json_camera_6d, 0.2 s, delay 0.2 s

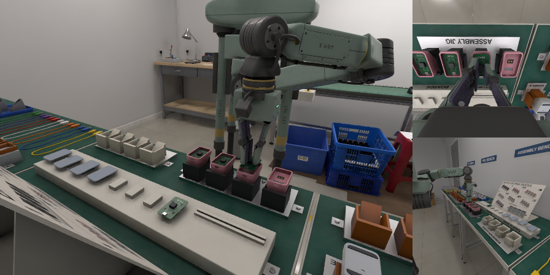R 103 40 514, -1 92 39, 85 21 -48, 11. Base. Camera 309, 1 -92 -39
{"arm": {"position": [0.103, 0.040, 0.514], "rotation": [0.522, -0.332, 0.786, 0.853, 0.210, -0.477], "gripper": 0.011}, "base": [0.000, 0.000, 0.000]}

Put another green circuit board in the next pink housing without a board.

{"arm": {"position": [0.103, 0.052, 0.517], "rotation": [0.522, -0.331, 0.786, 0.853, 0.211, -0.478], "gripper": 0.009}, "base": [0.000, 0.000, 0.000]}
